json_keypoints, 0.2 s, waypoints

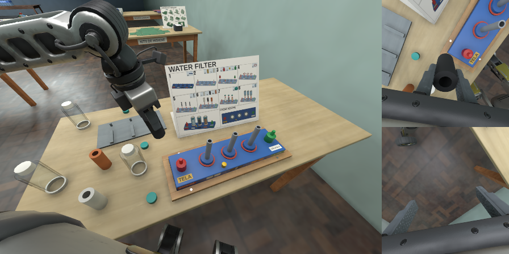R 330 -431 229, 1 0 -100, 100 9 1, 110. L 346 190 217, 13 -10 -99, -61 -79 0, 35. Base. Head 15 46. Camera 118 21 464, 67 18 -72, 26 -97 0
{"right": {"points": [329.0, -431.1, 348.8, 265.0, -436.3, 228.4, 394.5, -425.2, 229.2]}, "left": {"points": [329.7, 201.4, 335.8, 328.8, 168.0, 217.3, 362.4, 211.5, 217.5]}, "base": [0.0, 0.0, 0.000], "head": [0.259, 0.800]}

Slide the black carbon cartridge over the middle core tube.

{"right": {"points": [328.9, -431.4, 348.2, 264.8, -436.5, 227.9, 394.3, -425.3, 228.6]}, "left": {"points": [344.0, 146.0, 337.2, 344.3, 110.4, 219.7, 379.2, 148.9, 219.6]}, "base": [0.0, -0.1, 0.000], "head": [0.258, 0.799]}
